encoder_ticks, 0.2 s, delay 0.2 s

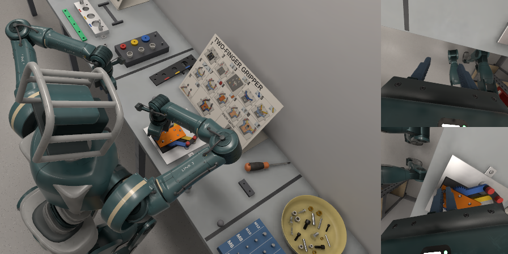R joints 111 19 -111 115 -77 70 154, 354 -31 849, 0 0 -100, 90 43 0, 9. L joints 110 64 -98 133 -77 91 -126, 325 225 906, 0 0 -100, -26 -97 0, 65. Torso joints 279. Base. Camera -166 -463 1995, 47 27 -84, 65 -75 13
3314,2267,787,3354,1176,2844,3801,9,3294,2771,932,3557,1169,3084,610,65,279,0,0,2048

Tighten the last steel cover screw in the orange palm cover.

3331,2261,773,3353,1194,2832,3924,23,3296,2771,933,3557,1171,3086,609,65,278,0,0,2048
